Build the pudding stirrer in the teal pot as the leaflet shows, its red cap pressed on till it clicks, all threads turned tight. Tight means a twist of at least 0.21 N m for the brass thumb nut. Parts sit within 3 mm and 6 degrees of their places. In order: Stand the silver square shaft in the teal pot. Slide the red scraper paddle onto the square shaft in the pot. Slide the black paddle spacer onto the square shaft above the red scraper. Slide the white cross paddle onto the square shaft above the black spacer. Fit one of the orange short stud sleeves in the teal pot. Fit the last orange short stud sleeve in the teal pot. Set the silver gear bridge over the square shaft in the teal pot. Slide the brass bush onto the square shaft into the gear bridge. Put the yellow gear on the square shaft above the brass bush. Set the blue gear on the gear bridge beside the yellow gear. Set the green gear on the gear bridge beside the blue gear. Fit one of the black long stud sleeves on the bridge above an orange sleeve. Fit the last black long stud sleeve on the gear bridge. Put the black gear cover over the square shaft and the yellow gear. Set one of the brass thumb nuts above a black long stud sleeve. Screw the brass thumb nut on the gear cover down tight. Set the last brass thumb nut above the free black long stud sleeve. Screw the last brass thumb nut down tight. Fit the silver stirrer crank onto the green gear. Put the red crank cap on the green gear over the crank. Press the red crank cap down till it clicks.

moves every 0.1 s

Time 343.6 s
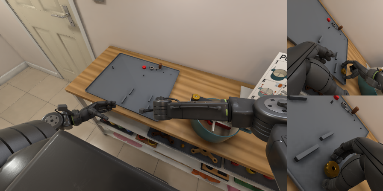C554 R519642328500600501515499599039t512513605i520565606m505565606r492534555l482533550e582569280 L467615312599503488490464407081t513510603i518411604m503410605r489410602l476412586e418607220

Rt500505500i500494500
Rt500505500i500494500m501494500
Rt500505500i500494500m501494500
Rt500504500i500494500m500494500
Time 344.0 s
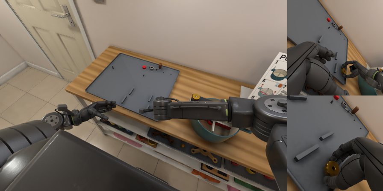C554 R519642328500600501515499599027t513519605i520558606m506558606r492534555l482533550e582569280 L467615312599503488490464407081t513510603i518411604m503410605r489410602l476412586e418607220

Rt500505500i500494500m500494500
Rt500502500i500493500m500494500
Rt500505499i499497499m500497499
Rt501514496i499495498m499495497r500500498l500501499
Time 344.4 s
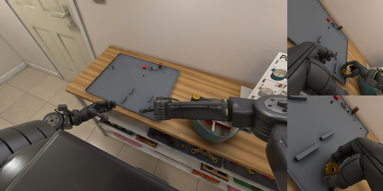C554 R519642328500600501515499599022t513519605i520553606m506554606r492534555l482533550e582569280 L467615312599503488490464407081t513510603i518411604m503410605r489410602l476412586e418607220

Rt502523492i498492496m499492495l500500498
Rt502524492i498489496m499490495r500500497
Ri498488496m500488495l501500498
Rr500500498l501501498
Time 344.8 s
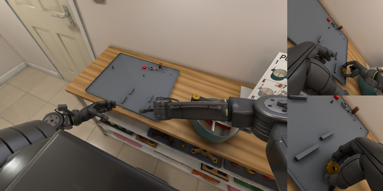C554 R520642328500600501515499599019t513522604i520554605m505555605r492534553l482533548e582569280 L467615312599503488490464407081t513510603i518411604m503410605r489410602l476412586e417607220

R500497499r500500498
R500488499r500500498l500500498
R502475498e505483502
R508460497500499500500r500500498l500500498e514472500
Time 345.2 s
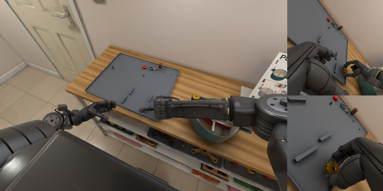C554 R520639328500600501516499599019t513522604i520553605m505554605r492534550l482533545e582567280 L467615312599503488490464407081t513510603i518411604m503410605r489410602l476412586e418607220

R515449495500498500500e522465496
R523443493500496500500e531457490
R529441491500496500500r500501498l500501499e532447486 Le499500500
R532440489499495500500e531443481
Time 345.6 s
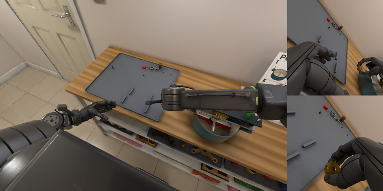C554 R526620326500600501512499599019t513522604i520553605m505554605r492534549l482534544e591553277 L467615312599503488490464407081t513510603i518411604m503410605r489410602l476412586e417607220

R533440489499494500500e532448475
R534441489499493500500e533456469
R536443489500493500500r499501499l500501499
R544453487500491500500
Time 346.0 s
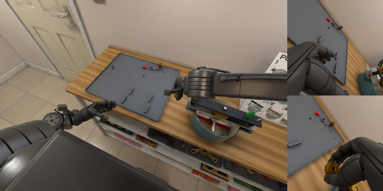C554 R538601323500600501505499600019t513522604i520553605m505554605r492535547l482535543e603537268 L467615312599503488490464407081t513510603i518411604m503410605r489410602l476412586e417607220

R550466485500490500500
R552480485500489500500
R547491486500490500500
R531497491500493500500
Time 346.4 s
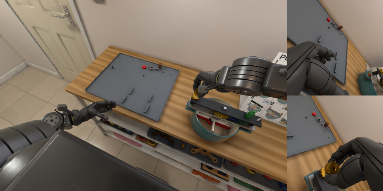C554 R554592319500600501492499600019t513522604i520553605m505554605r491535547l482535542e616534251 L467615312599503488490464407081t513510603i518411604m503410605r489410602l476412586e417607220

R515499495
hold
hold
hold
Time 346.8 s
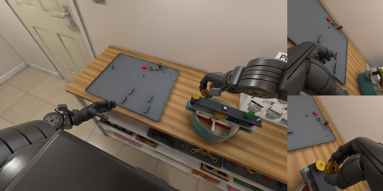C554 R558592318500600501489499599019t513522604i520553605m505554605r491535547l482535542e619534247 L467615312599503488490464407081t513510603i518411604m503410605r489410602l476412586e417607220

B500499500
B501493500
B502480499
R502500498 B502466498
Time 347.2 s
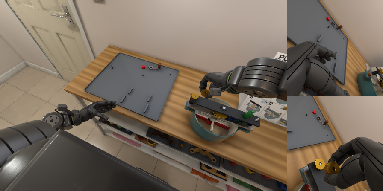C554 R559592317501600501489500599019t513522604i520553605m505554605r491535547l482535542e621534246 L467615311599503488490464407081t513510603i518411604m503410605r489410602l476412586e419607219

B503453497
B504444496
B505439496
B505439496
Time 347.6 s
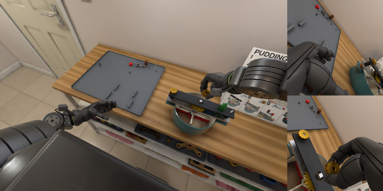C554 R559592318500600501489499599019t513522604i520553605m505554605r491535547l482535542e619534247 L467615312599503488490464407081t513510603i518411604m503410605r489410602l476412586e417607220

B504442496
B503448496
B503457497
B503470498
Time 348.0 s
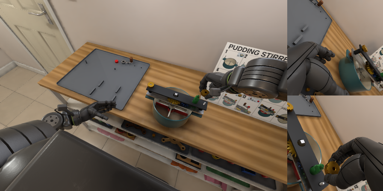C554 R558592318500600501489499599019t513522604i520553605m505554605r491535547l482535542e618534247 L466614312599504488490464407081t513510603i518411604m503410605r489410602l476412586e416607220

B501484499
hold
hold
hold
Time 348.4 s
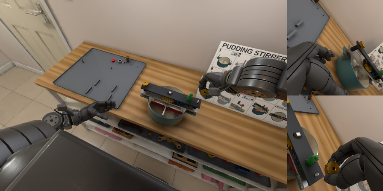C554 R558592318500600501489499599019t513522604i520553605m505554605r491535547l482535542e618534247 L466615312599503488490464407081t513510603i518411604m503410605r489410602l476412586e417607220

hold
hold
hold
hold
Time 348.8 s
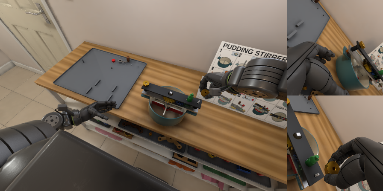C554 R558592318500600501489499599019t513522604i520553605m505554605r491535547l482535542e618534247 L467615312599503488490464407081t513510603i518411604m503410605r489410602l476412586e417607220

hold
hold
hold
hold
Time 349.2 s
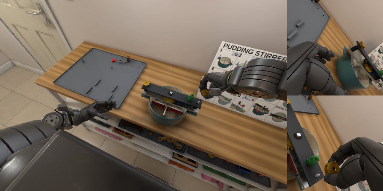C554 R558592318500600501489499599019t513522604i520553605m505554605r491535547l482535542e619534247 L467615312599503488490464407081t513510603i518411604m503410605r489410602l476412586e417607220

R500510500499500500500
R500520501498500501500
R500528501
R500528501499500501500
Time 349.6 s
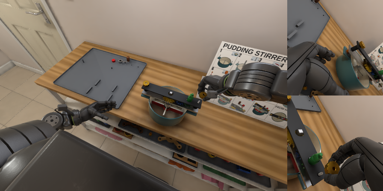C554 R558597318499600499489501599019t513522604i520553605m505554605r491535547l482535542e619537248 L467615312599503488490464407081t513510603i518411604m503410605r489410602l476412586e417607220

R500520500
hold
hold
hold
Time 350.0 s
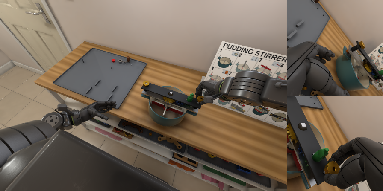C554 R558603318499600498489501599019t513522604i520553605m505554605r491535547l482535542e619540249 L467615312599503488490464407081t513510603i518411604m503410605r489410602l476412586e417607220

hold
R499500499499500498500
R499502499499500497500
R499503499499500497500
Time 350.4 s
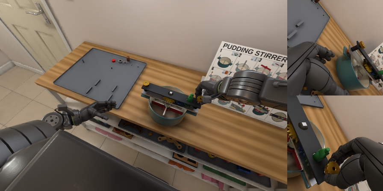C554 R558603318501600498489503599019t513522604i520553605m505554605r491535547l482535542e618540250 L467615312599503488490464407081t513510603i518411604m503410605r489410602l476412586e417607220

R499503499
R499503499
R500504499
R500505499
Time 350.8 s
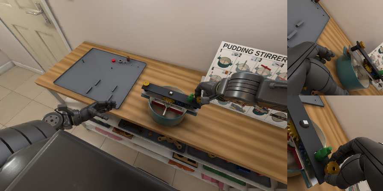C554 R558605318502600497489503599019t513522604i520553605m505554605r491535547l482535542e618541251 L467615312599503488490464407081t513510603i518411604m503410605r489410602l476412586e417607220

R500504499
Rt501523492i498489497m499489496r500501500
R500501499
hold
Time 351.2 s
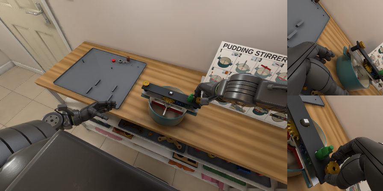C554 R558606318502600497489503599019t512522604i520554606m505555606r491536547l482535542e618541251 L467615312599503488490464407081t513510603i518411604m503410605r489410602l476412586e417607220

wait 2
R500501499t502526490i498487495m500486494
R500502499500504500500t502528489i498485495m500485494
R500502499500524500500m500485493e492500513
R500501499499547500500t503529488i498486495e476487531
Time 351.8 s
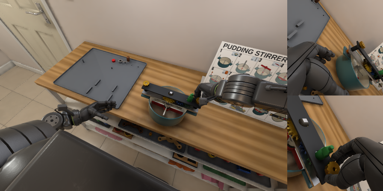C554 R558606319502600497497503600019t511522604i520553605m505554605r491536547l482535542e617542252 L467615312599503488490464407081t513510603i518411604m503410605r489410602l476412586e417607220

R500501499499564499500e459466545
R500501499499571499500e442449550
R501501498500573498500e427442548
R501500498500570498500t505522492i498491496m499488495e424447539
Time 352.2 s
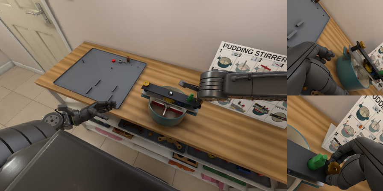C554 R558606319498600496568505573018t509523604i521552605m506555605r491536547l482535542e600528267 L467615312599503488490464407081t513510603i518411604m503410605r489410602l476412586e417607220

R501499497502550497500t502508498i499497499m499495499e440461524
R501498497503525497500t500499500i500501500m500499500e463475511
R501499497503506498500t500498500m500501500
R501499497502495499500t500498500i500501500
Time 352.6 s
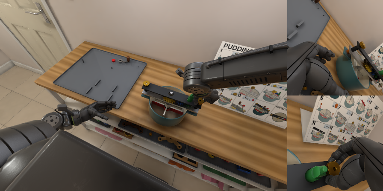C554 R558606318500600499592500539023t509520604i521554605m506557606r491536547l482535542e585517273 L467615311599503488490464407081t513510603i518411604m503410605r489410602l476412586e417607219

R501499498501479500500t500498500i500502500m500502500
R501499498500462500500t501495500i500507500m500505500r500499501l500499501e518491484
R501499498500450500500t502494500i499509500m500506500l501498502e530495477
R500499498500446501500t502497500i499506500r500498505l500498504e546510472
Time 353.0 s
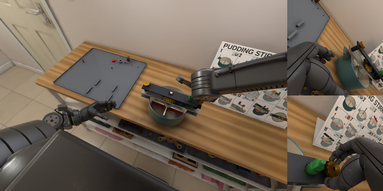C554 R559606318500600499573500569033t510516604i521561605m506562606r492535548l482534543e590515269 L467615312599503488490464407081t513510603i518411604m503410605r489410602l476412586e417607220

R500500498500445501500r500499504l500499503e559529467
R500500499500445501500t502504501i500496500m499496500r500499507l500499505e558534464
R501500499501445501500t501510501i500490500m499490500e549532463
R501499499502447501500t501504500i500498500m500497499r500500503e537524466
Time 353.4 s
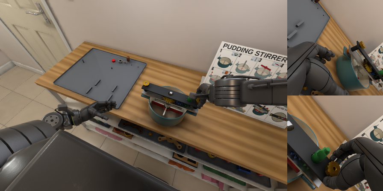C554 R558606318500600498515502599027t512519605i520559606m505559606r492534555l482532549e608524258 L467615312599503488490464407081t513510603i518411604m503410605r489410602l476412586e417607220

R501499499502462501500t501514496i499493498m500493497r500500499l501501500e524518476
R501498500501479500500t502524492i498489497m500489496r500500497l501501498e514513486
R500499500t503529489i498486496m499486495
R500499500500503500500t501520493i499490497m500491497r500500498l500500498
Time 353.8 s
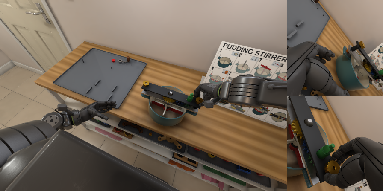C554 R558606318500600499481501598020t514523604i520555605m505555605r492534553l482533548e614529252 L467615312599503488490464407081t513510603i518411604m503410605r489410602l476412586e417607220

R500499500500521500500t501521493m500492497r500500498l500500498
R500499500500539500500t501524491i499489496m500491496r500500498e490506518
R500499500500552500500t501520493i498492497m499493497r500500498l500501498e479500529
R500499499501556500500t502521493i498491498m499492497r500500498e469492535
